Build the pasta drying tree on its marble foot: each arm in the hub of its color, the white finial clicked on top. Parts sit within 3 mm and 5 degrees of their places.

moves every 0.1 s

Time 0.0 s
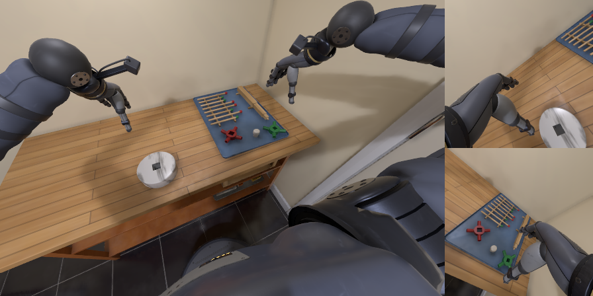C551 R550568366500600500458500591096t515488623i521606624m504606625r487607622l472604602e619520289 L425576343500600500541500409096t515512623i521394624m504394625r487393622l472396602e384557265

hold
B500500504
B502500515
B503500530
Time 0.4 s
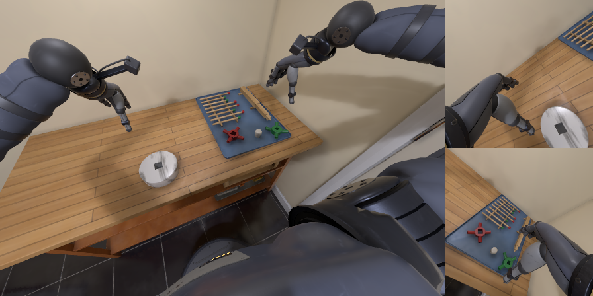C551 R550568366500600500458500591096t515488623i521606624m504606625r487607622l472604602e620520288 L425576343500600500541500409096t515512623i521394624m504394625r487393622l472396602e384557266

R497500501 L498501500 B505500544
L497501499 B506500555
L497500499 B507500564
B507500570
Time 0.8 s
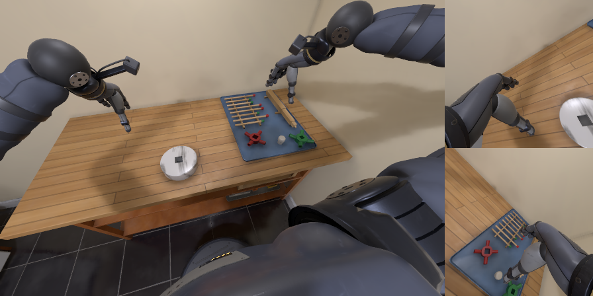C551 R550569366500600500458500591096t515488623i521606624m504606625r487607622l472604602e621520286 L425576342500600500542500409096t515512623i521394624m504394625r487393622l472396602e385557267

R499499499 B508501573
B508501572
R499500500 B507501569
B506501562
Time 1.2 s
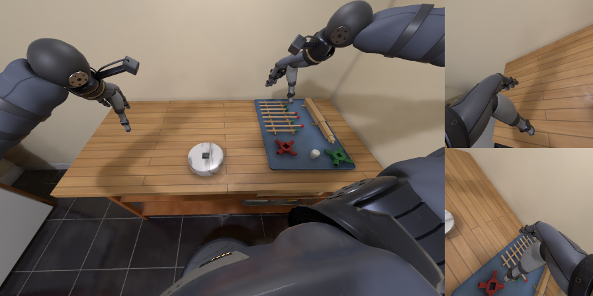C551 R549569366500600500458500591096t515488623i521606624m504606625r487607622l472604602e621520286 L425576342500600500541500409096t515512623i521394624m504394625r487393622l472396602e385557267

B506500553
R502499499 B505500541
B503500529
L502500501 B501500514
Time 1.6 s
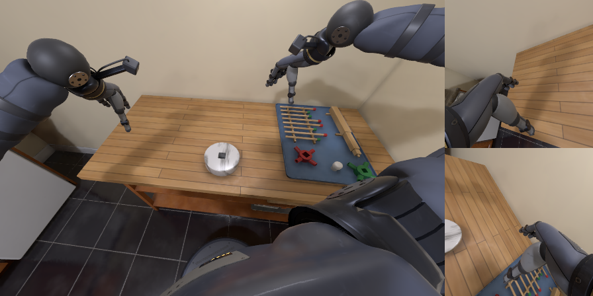C551 R550568366500600500458500591096t515488623i521606624m504606625r487607622l472604602e620520289 L425576342500600500541500409096t515512623i521394624m504394625r487393622l472396602e384557265

R502500499 B501500497
B503500480
L502499500 B506500464
R502501500 L502500502 B508500450
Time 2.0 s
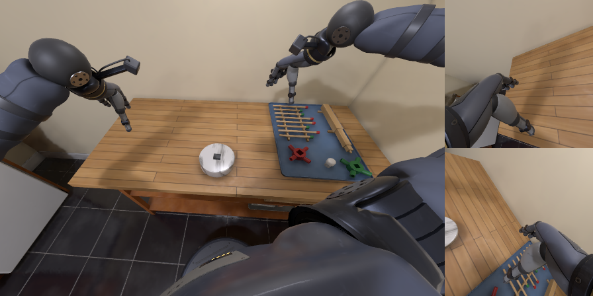C551 R550568366500600500458500591096t515488623i521606624m504606625r487607622l472604602e618520291 L425576343500600500541500409096t515512623i521394624m504394625r487393622l472396602e383557262

B510500440
R502500500 L502500501 B511500433
B511499431
B510499434
